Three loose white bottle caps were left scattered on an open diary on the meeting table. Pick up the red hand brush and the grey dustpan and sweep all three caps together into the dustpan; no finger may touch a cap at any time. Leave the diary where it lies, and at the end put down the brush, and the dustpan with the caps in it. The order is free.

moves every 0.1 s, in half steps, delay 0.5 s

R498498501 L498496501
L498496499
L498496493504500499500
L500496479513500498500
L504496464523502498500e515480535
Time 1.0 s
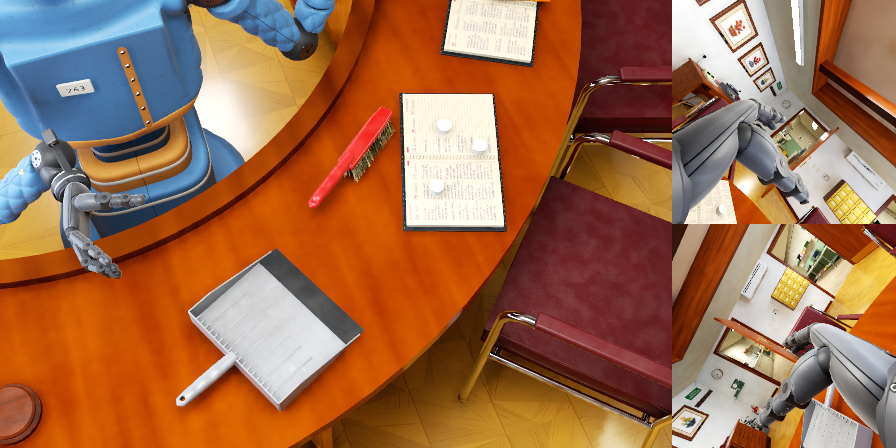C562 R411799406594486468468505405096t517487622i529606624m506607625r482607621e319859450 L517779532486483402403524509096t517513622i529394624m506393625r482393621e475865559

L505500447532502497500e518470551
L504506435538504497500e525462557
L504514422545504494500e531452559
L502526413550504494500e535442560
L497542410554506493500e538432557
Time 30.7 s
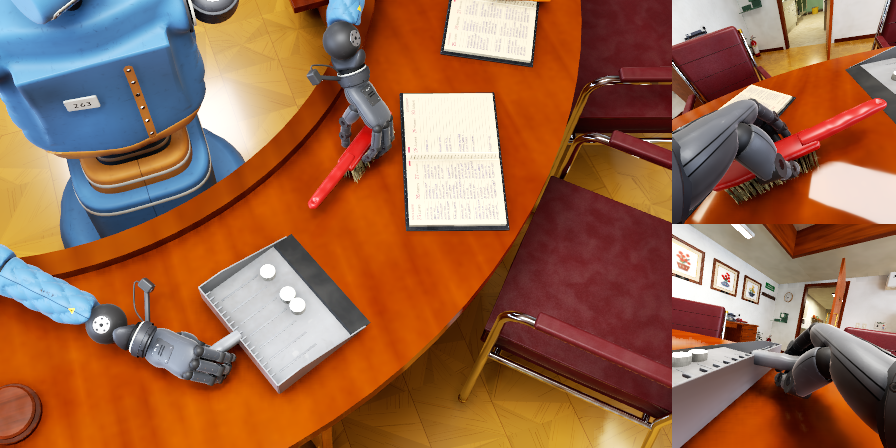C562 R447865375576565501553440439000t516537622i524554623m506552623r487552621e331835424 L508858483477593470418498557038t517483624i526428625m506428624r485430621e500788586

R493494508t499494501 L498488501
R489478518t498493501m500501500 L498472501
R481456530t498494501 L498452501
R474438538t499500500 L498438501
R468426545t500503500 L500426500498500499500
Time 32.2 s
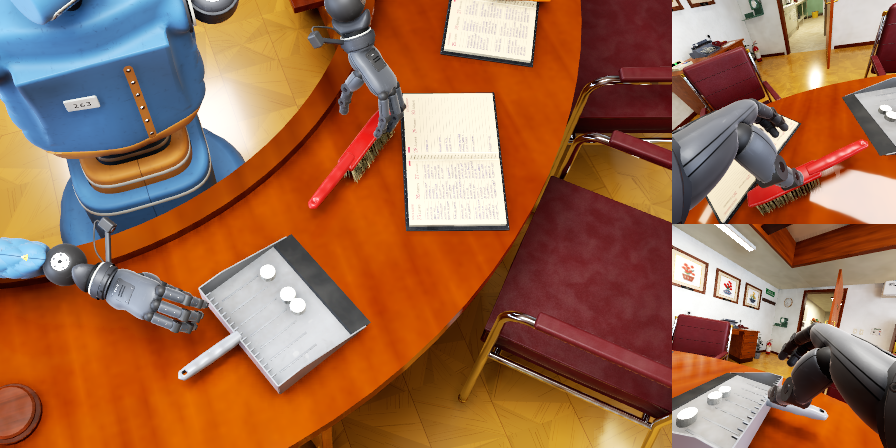C562 R434836391576565502552440439044t517516624i526577624m506577624r485578621e309815418 L510830481478593469418499557067t517495624i527413625m506412625r484412621e496783590

L499498502
hold
hold
L499496502
hold
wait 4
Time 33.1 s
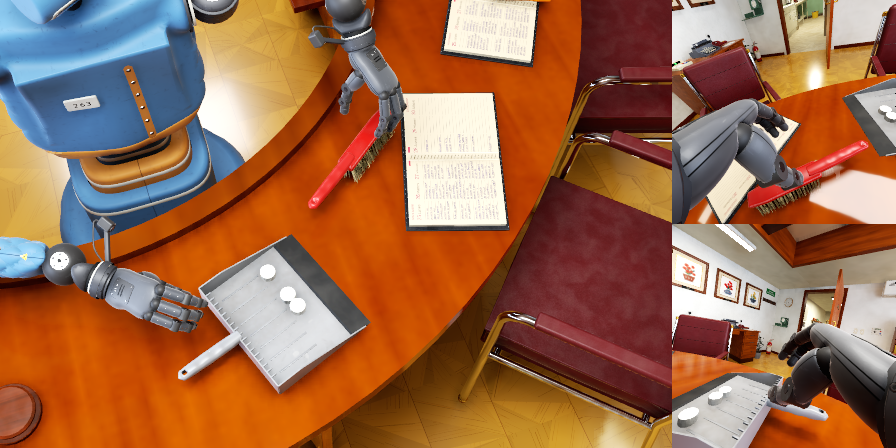C562 R434836391576565502552440439044t517516624i526577624m506577624r485578621e309814418 L510830481477592469418499557067t517495624i527413625m506412625r484412621e496782589

hold
hold
hold
hold
hold
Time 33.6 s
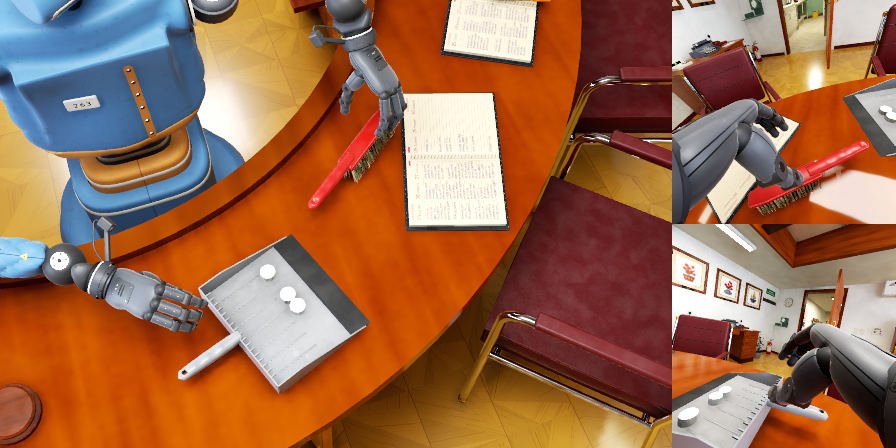C562 R434836391576565502552440439044t517516624i526577624m506577624r485578621e309814418 L510830481478592469418499557067t517495624i527413625m506412625r484412621e496782590

hold
hold
hold
hold
hold
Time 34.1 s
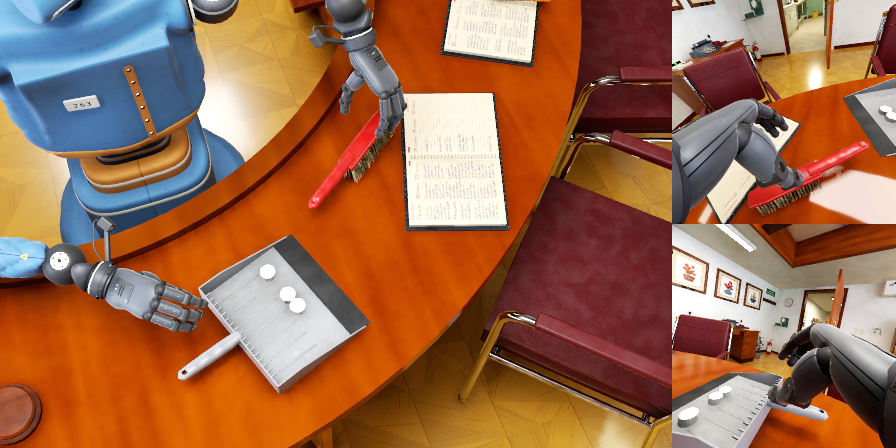C562 R434836391576565502552440439044t517516624i526577624m506577624r485578621e309814418 L510830481478592469418499557067t517495624i527413625m506412625r484412621e496782590

done
